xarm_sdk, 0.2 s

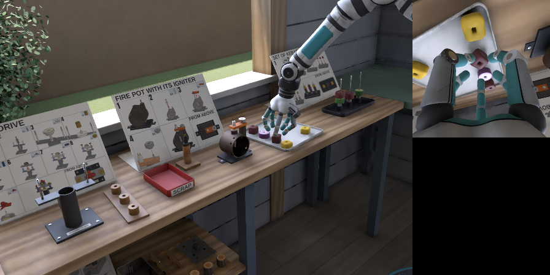R 705 28 63, 24 1 -97, 97 4 24, 50, tips 0 -33 147, 32 -10 147, 20 27 146, -20 26 146, -32 -10 146. Base. Camera 48 1325 665, 57 -72 -40, -80 -59 -7
arm.set_servo_cartesian([705.1, 27.7, 63.1, 166.0, -0.2, 92.5])
arm.set_gripper_position(268)
arm.move_thumb(0.0, -32.5, 146.7)
arm.move_index(32.0, -10.3, 146.8)
arm.move_middle(19.7, 26.7, 146.5)
arm.move_ring(-19.7, 26.4, 146.3)
arm.move_little(-31.9, -10.4, 146.5)
base.move(0.0, 0.0, 0.0)

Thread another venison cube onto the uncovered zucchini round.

arm.set_servo_cartesian([705.5, 25.7, 62.0, 166.0, -0.2, 92.4])
arm.move_index(31.8, -10.3, 146.9)
arm.move_middle(19.9, 26.6, 146.5)
arm.move_ring(-19.7, 26.3, 146.4)
arm.move_little(-31.9, -10.3, 146.5)
base.move(0.1, 0.0, 0.0)
